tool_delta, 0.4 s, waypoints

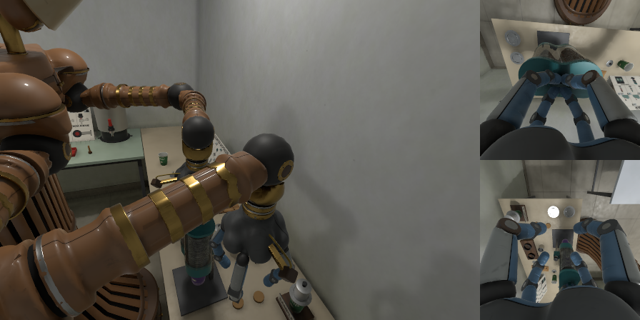R 59 450 302, 0 100 0, -93 0 36, 78, tips 0 -49 179, 49 0 179, 0 48 179, -49 0 179. L -95 503 541, -5 99 12, -95 -8 29, 11, tips 0 16 177, 14 4 176, -2 -15 177, -15 -4 176. Base. Camera 948, 5 50 87, 100 -10 0

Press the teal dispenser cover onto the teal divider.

R500500500500500500501t500500500i500500500m500500500r500500500 L501499510500500500489t497481487i479482486m516524483r521518486 B500500500
